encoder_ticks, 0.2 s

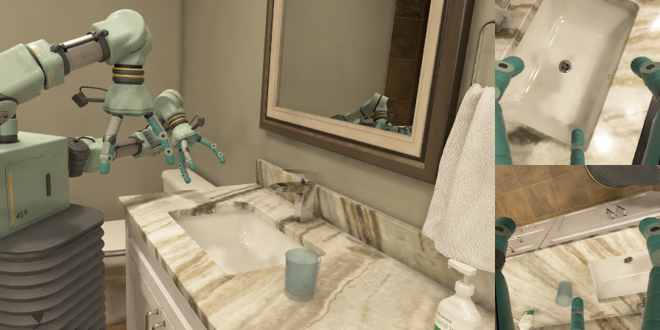R joints 132 21 -91 79 -109 142 99, 440 -99 1121, 0 0 -100, 0 100 0, 142, tips 0 -82 147, 71 41 147, -71 41 147. L joints 68 80 -26 129 -118 109 -68, 412 352 994, 59 -24 -77, 3 -95 32, 130, tips 0 73 146, 63 -36 147, -63 -37 147. Torso joints 190. Camera 899 -846 1327, -26 93 -24, 96 28 5
3545,2290,1015,2948,811,3665,3171,142,0,-82,147,71,41,147,-71,41,147,2818,2961,1756,3518,702,3284,1274,130,0,73,146,63,-36,147,-63,-37,147,190

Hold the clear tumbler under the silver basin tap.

3545,2292,1015,2949,810,3668,3170,142,0,-82,147,71,41,147,-71,41,147,2949,2802,1632,3479,548,3399,1303,130,0,73,146,63,-37,147,-63,-37,147,189
